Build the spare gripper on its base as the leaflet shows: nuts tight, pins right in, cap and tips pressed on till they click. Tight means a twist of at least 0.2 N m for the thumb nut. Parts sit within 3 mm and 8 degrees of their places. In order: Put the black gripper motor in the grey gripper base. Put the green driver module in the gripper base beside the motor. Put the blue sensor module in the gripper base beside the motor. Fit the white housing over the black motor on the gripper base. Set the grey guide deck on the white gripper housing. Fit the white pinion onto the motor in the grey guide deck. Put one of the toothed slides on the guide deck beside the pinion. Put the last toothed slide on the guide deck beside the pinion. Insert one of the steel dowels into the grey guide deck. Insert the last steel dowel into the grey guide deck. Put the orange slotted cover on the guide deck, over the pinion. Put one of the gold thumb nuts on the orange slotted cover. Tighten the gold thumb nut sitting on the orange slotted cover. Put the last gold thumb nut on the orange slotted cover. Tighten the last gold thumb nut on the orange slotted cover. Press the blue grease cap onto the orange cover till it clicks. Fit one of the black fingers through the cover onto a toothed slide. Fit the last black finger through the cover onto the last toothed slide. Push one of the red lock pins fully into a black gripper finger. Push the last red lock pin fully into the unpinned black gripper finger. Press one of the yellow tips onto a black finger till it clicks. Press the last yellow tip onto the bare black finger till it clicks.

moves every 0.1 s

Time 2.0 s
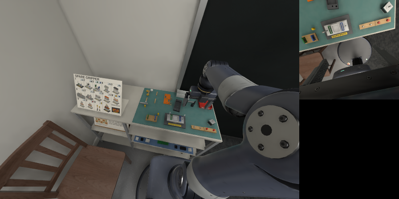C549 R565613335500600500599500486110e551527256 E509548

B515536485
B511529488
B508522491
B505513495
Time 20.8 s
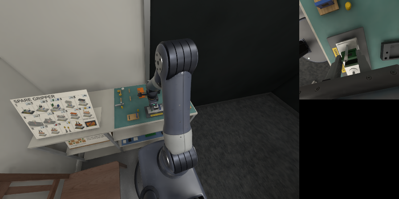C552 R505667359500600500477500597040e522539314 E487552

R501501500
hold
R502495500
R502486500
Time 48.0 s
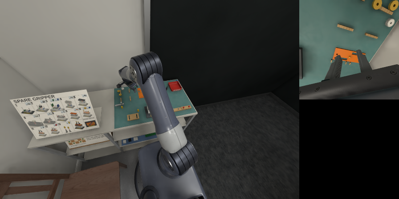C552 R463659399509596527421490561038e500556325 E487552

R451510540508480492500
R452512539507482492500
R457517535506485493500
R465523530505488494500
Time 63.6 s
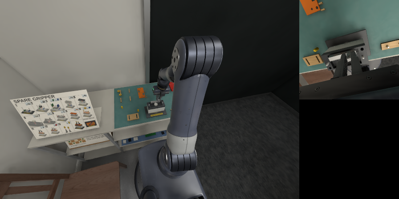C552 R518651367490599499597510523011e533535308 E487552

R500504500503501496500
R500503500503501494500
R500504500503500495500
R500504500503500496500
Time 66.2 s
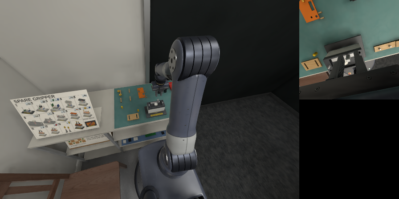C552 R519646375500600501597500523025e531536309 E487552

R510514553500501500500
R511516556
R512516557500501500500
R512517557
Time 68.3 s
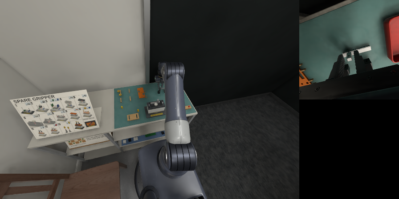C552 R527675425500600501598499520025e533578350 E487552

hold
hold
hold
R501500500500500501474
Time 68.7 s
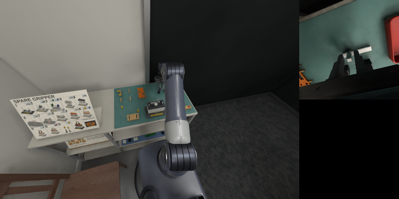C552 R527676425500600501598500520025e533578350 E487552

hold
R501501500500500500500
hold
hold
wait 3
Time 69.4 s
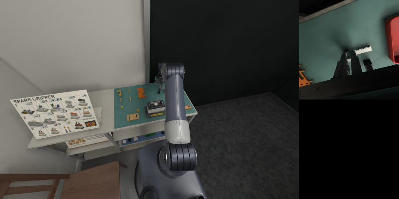C552 R527675425500600501598500520011e533578351 E487552

R501490499
R501478499
R501466499
R501461497
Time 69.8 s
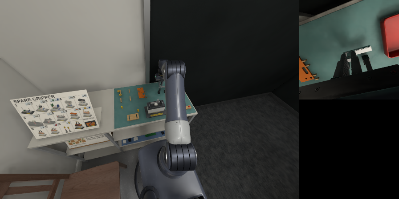C552 R527667424500600501598500520011e533573348 E487552

R499462491
R497466483
R494471473
R492474465500499500500
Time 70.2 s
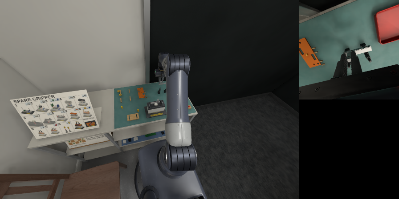C552 R525652417500600501598500520011e533561340 E487552

R489479455
R487484448
R487488444499499500500
R486490441
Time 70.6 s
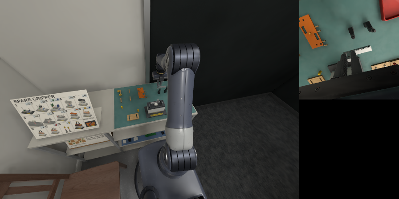C552 R520644396500600501598499521011e530544323 E487552

R486491440
R485492440
R486494443499499500500
R488497448
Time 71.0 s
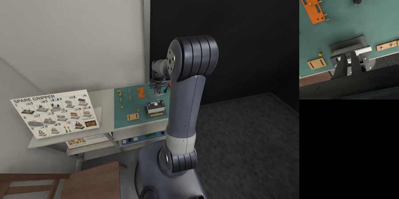C552 R513641371501600501597499522011e529533304 E487552

R491505457
R493514468
R496518482
R498516492
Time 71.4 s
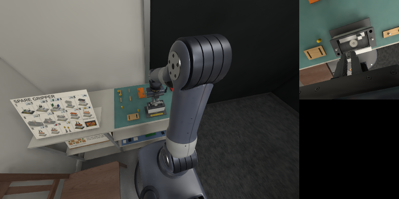C552 R510646356501600500597499523011e529531297 E487552

R500511498
R501505499
R502502500
hold
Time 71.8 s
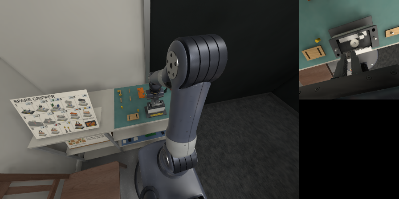C552 R510648356500600500597500523011e528531298 E487552

hold
hold
R500503500502499495500
R499505501503499490500
R498506501
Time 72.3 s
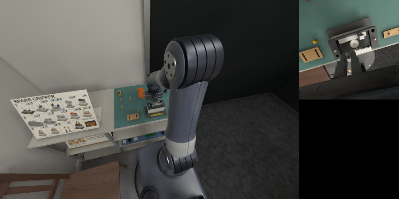C552 R509650356508600503597492523011e526532299 E487552

R500506501501500498500
R502504499
R502502497
hold
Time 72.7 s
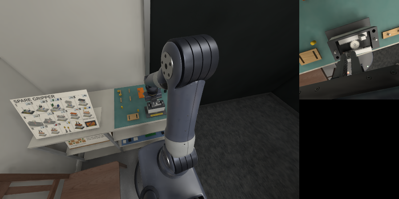C552 R509651356510599504597490523011e525532299 E487552

R502501498499500500500
R502502499498500501500
R502503500497500502500
R502503500497500503500
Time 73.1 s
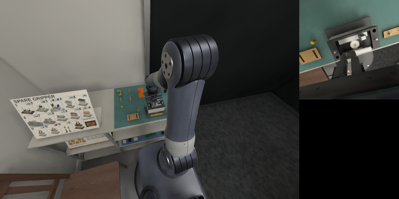C552 R509652356508600501597492523011e526532300 E487552

R503504500497500505500
R503504500497500505500
R503504500498500504500
R502504499499500503500
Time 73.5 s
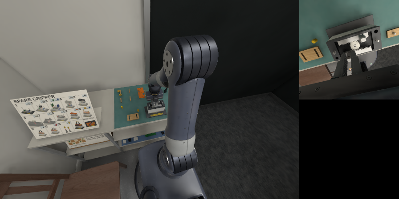C552 R510653356502600498597499523011e527533303 E487552

R501504499
R501503499499500500500
hold
hold
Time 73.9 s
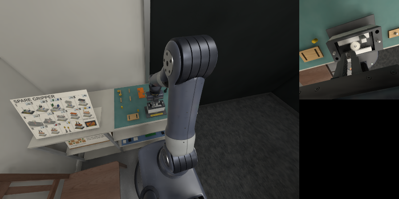C552 R510654356500600497597500523011e527533303 E487552

R502501499502500500500
R502501499504500501510
R502501499503500501508
hold
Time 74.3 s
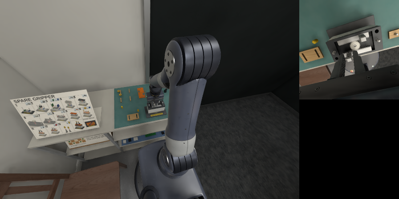C552 R510654355499600501597500523019e527532302 E487552

hold
R501499501
R501489500
R503480500
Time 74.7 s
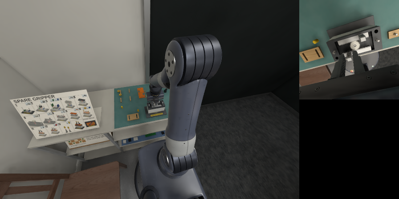C552 R510652355499600501597500523019e528532300 E487552

R513481502500500500503
R525489504
R541502507
R554514510
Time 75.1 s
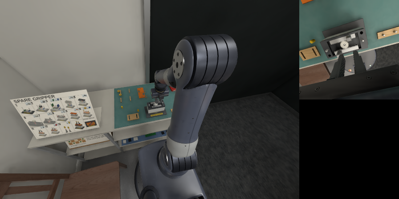C552 R520647358499600501597500523022e532530297 E487552

R560520511
R562522511
R562524511
R559526511
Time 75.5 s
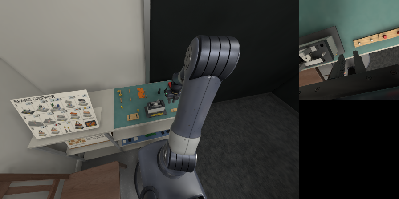C552 R546656363499600501597501523022e542535307 E487552

R549530509
R536532507500500499500
R521529504
R510522501
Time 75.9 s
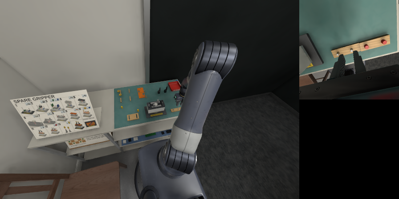C552 R562668366499600501597501523022e551542318 E487552

R504513500
R502506500
R501503500
hold
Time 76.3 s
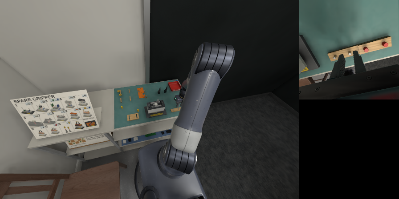C552 R563671366500600501597500523022e552544321 E487552

hold
hold
R501507500
R502513500
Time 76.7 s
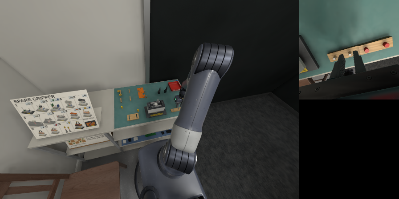C552 R563673366500600501597500523022e552545321 E487552

R502515501
R501513500
R501510500
R501507500
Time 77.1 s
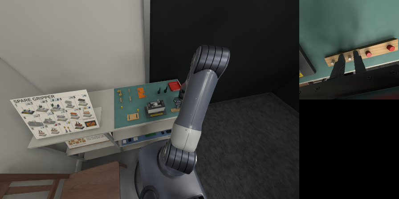C552 R563678366500600501597500523022e553548325 E487552

R501504500
hold
hold
R501501500500500500477
hold
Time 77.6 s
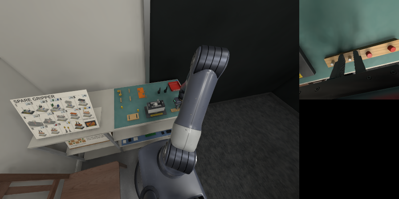C552 R563678366500600501597500523019e553548325 E487552

hold
hold
hold
hold
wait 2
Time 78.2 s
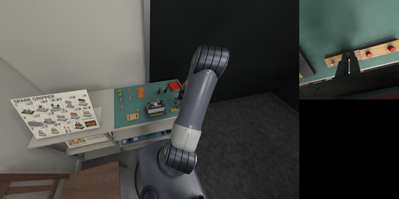C552 R563678366500600501597500523007e553548325 E487552

R501491499
R499480500
R489470501
R476465503
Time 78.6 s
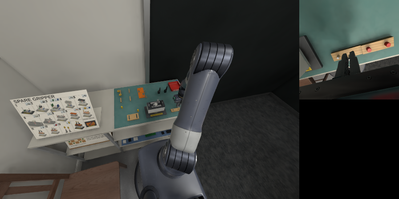C552 R559668366500600501597500523007e550543320 E487552

R463465505
R455468506
R453470506
R455472506
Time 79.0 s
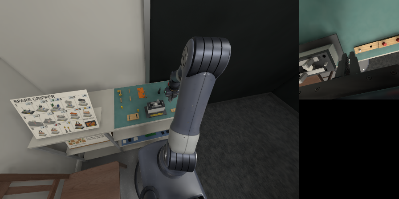C552 R539654369501600501597499523007e540536311 E487552

R460478505
R468487504
R478498504
R488506502
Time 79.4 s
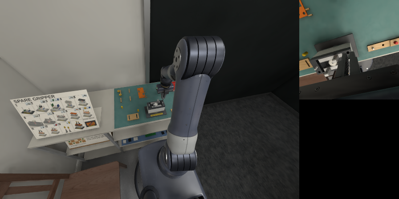C552 R527650370500600501597500523007e534535308 E487552

R496507501
R500504500
hold
R502502500
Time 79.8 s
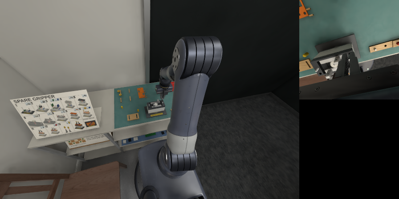C552 R526651370500600501597500523007e533535309 E487552

hold
hold
R501503499
R501506499
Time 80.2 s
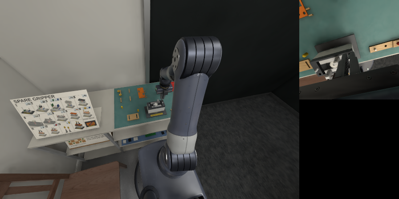C552 R526652370500600501597500523007e533536309 E487552

R501506499
R502505499
R502505499
R501505500
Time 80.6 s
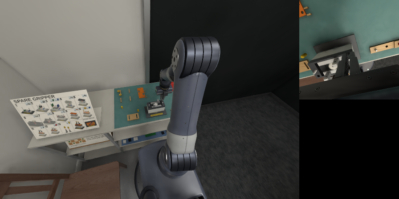C552 R526654370500600501597500523007e533536311 E487552

R501506500
R501507500
R502507500
R501506500
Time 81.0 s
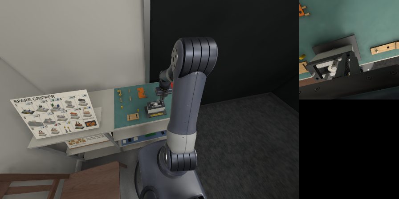C552 R526656370500600501597500523007e533537312 E487552

R501504499
hold
hold
R501502500500500500510
R501502500500500500508
